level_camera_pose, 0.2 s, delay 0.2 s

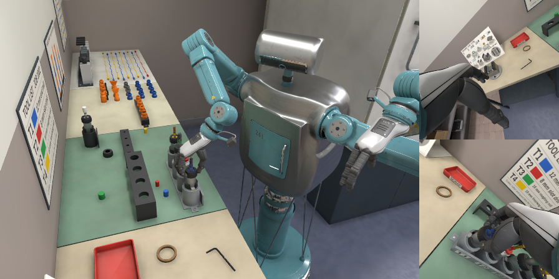R -36 620 804, 0 100 0, -97 0 -26, 33, tips 11 23 124, 24 70 125, 7 72 126. L 365 423 565, 0 100 0, 77 0 63, 96, tips 15 12 123, 21 -106 124, 4 -106 125. Base. Camera 1604, 2 52 85, 100 -4 0
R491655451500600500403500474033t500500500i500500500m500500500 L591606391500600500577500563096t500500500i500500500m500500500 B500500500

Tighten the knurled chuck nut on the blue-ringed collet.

R491655451500600500402500519018t511522494i499489497m498485494 L591606392500600500577500563096
